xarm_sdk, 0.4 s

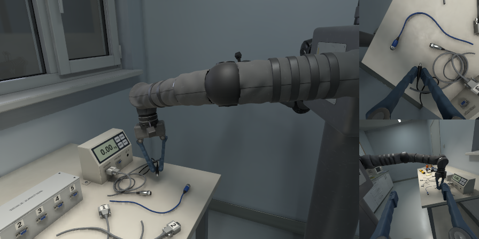R 355 -243 1091, 32 94 -10, 94 -33 -3, 124. L 625 49 855, -12 7 -99, 98 16 -11, 9. Camera 436 782 1290, 13 -94 -33, -99 -13 -3
right.set_servo_cartesian([355.4, -243.0, 1090.7, -161.9, -83.8, 52.8])
right.set_gripper_position(850)
left.set_servo_cartesian([625.2, 49.1, 854.7, -173.6, -5.1, 99.0])
left.set_gripper_position(64)

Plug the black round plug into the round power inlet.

left.set_servo_cartesian([644.9, 26.4, 859.4, -180.0, 1.4, 67.7])
left.set_gripper_position(2)
